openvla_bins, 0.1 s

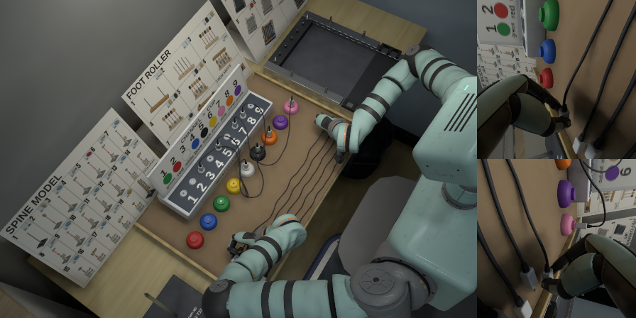R 289 -120 1424, 39 -15 91, -82 -50 27, 2, tips 12 28 104, 14 47 105, 6 37 60. L -6 275 1242, -33 81 48, 82 50 -29, 0, tips 13 -31 104, 14 -50 105, 6 -36 59. Base. Camera 1273, -5 -44 -90

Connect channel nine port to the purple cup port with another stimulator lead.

123 125 121 119 122 135 0 128 128 128 128 128 128 128 128 128 132 112 127 139 133 123 0 128 128 128 128 128 128 128 128 128 128 128 128
